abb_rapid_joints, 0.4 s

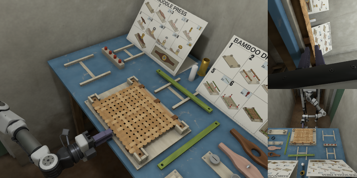R joints -62 57 118 135 41 -78 6, 721 -110 34, 100 -2 1, -1 0 100, 14. Torso joints 568. Base. Camera 482 -501 739, 46 53 -71, 79 -61 7
MoveAbsJ [-62.0,57.0,118.2,135.1,41.1,-78.2,6.0], vmax, fine, tool0;
g_MoveTo 14.1;
Set_torso [568.4];
Set_base [0.0,0.0,0.0];

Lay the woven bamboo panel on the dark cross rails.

MoveAbsJ [-62.6,56.4,119.7,138.7,41.9,-81.7,8.2], vmax, fine, tool0;
Set_base [0.1,0.0,0.0];
